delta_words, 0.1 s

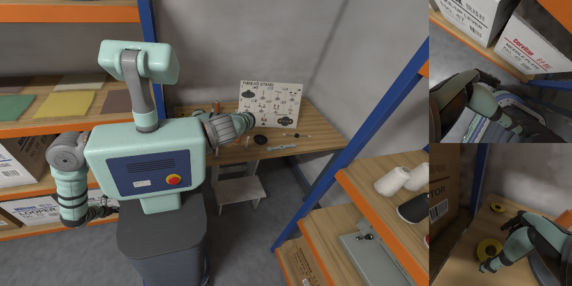R -130 853 1006, -41 91 4, 2 -4 100, 50, tips 12 -3 105, 13 81 106, 5 37 62. L -469 1152 567, 87 43 25, 50 -81 -32, 81, tips 13 10 103, 18 -89 104, 3 -89 105. Base. Camera 1657, 4 70 71, 100 -6 0

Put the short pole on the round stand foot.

R down 2 tipaway 0 close 1t500501500i500499500m500500500 L right 0 B500500500
